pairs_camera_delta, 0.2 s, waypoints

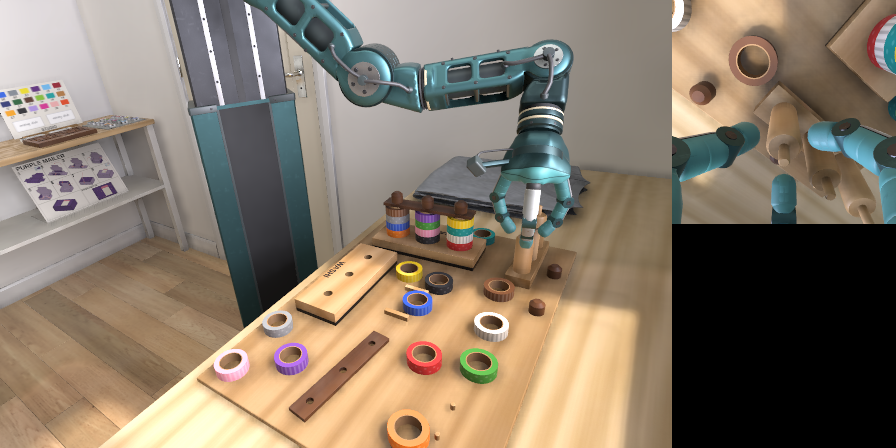R 302 10 661, 10 89 45, 39 -45 80, 40, tips 0 -28 152, 24 14 152, -24 14 152. Base. Camera 436, -10 -89 -45

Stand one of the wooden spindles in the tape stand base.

position x=+2 y=+21 z=+10 rotation rx=-0.1 ry=+0.0 rz=-0.1 grip=-1 thumb thumb_x=+0 thumb_y=+1 thumb_z=+0 index index_x=-1 index_y=-1 index_z=+0 middle middle_x=+1 middle_y=-1 middle_z=+0 | base forward=+0 left=+0 turn_left=+0.0
